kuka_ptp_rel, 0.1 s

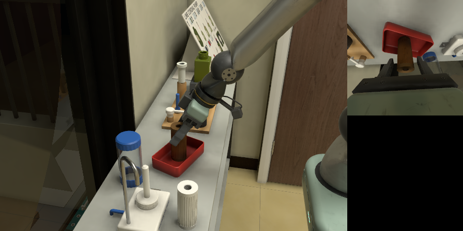R joints 9 5 13 136 -9 8 9, 485 27 82, 52 3 -85, -6 100 0, 64. Torso joints 360. Camera 317 754 559, 21 -84 -49, -97 -23 -1

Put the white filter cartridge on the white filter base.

PTP_REL {A1 0.85, A2 -3.45, A3 0.91, A4 -0.19, A5 5.08, A6 3.68, A7 -4.98}
